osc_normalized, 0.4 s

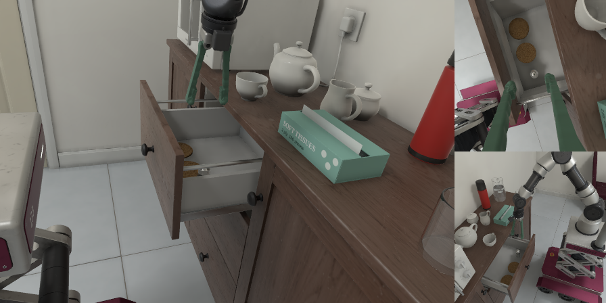R 490 238 849, 2 21 -98, 100 -9 0, 60. Camera 242 -422 1117, 37 78 -50, 92 -37 12

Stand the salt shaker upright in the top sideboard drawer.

[-0.024, 0.000, 0.212, 0.000, 0.000, 0.000, -0.24]
